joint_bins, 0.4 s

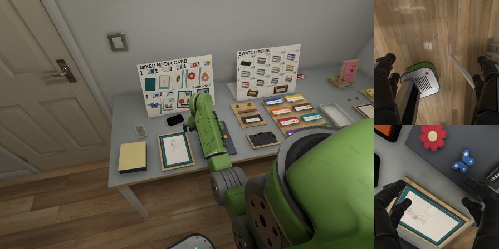R joints 13 -6 51 61 138 121 -76, 536 -308 870, 14 -4 -99, -93 -36 -12, 94, tips 18 -58 147, 18 52 146, -18 53 147, -18 -54 147. L joints 49 -20 87 49 125 145 -128, 363 510 986, 8 3 -100, 93 -37 6, 126, tips 18 74 147, 18 -74 147, -18 -74 147, -18 74 147. Torso joints 742. Base. Head -27 51. Camera 100 -34 1583, 56 -29 -78, -45 -89 0

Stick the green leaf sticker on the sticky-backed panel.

165 158 116 97 153 95 21 129 128 137 128 128 116 115 128 115 116 128 139 119 128 128 128 128 128 128 128 255 128 128 128 128 128 128 128 128 128 128 128 128 128 128 128 128 128 128
